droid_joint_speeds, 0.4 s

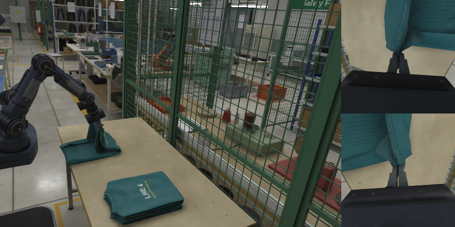R joints -33 39 -28 102 -13 27 -70, 538 -131 201, 35 0 -94, 94 0 35, 2. L joints 24 54 59 101 -85 67 -23, 537 110 201, 35 0 -94, -94 0 -35, 4. Torso joints 586. Base. Camera 139 -1632 904, 48 80 -35, 87 -49 8

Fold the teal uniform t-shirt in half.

[-0.44, 0.13, -0.44, 0.62, -0.13, -0.91, 0.35, 1.00, 0.11, -0.08, -0.16, 0.64, -0.71, -0.27, 0.78, 0.98, -0.001, 0.000, 0.000, 0.000]
